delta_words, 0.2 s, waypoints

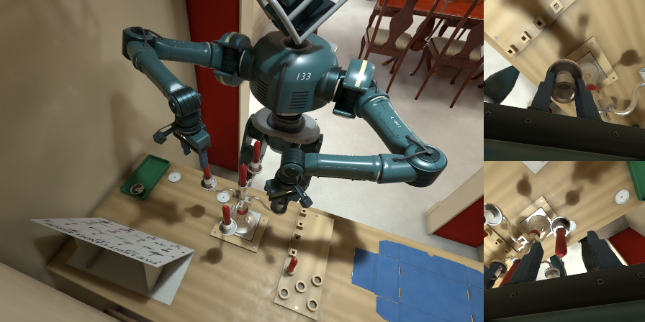R -134 600 515, 0 100 0, -74 0 68, 66. L 132 725 431, -4 100 1, -95 -3 -30, 30. Base. Camera 961, 1 77 64, 100 -1 0

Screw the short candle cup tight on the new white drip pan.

R right 0 L left 1 away 1 tipnear 1 cw 30 tipleft 1 close 10 B500500500
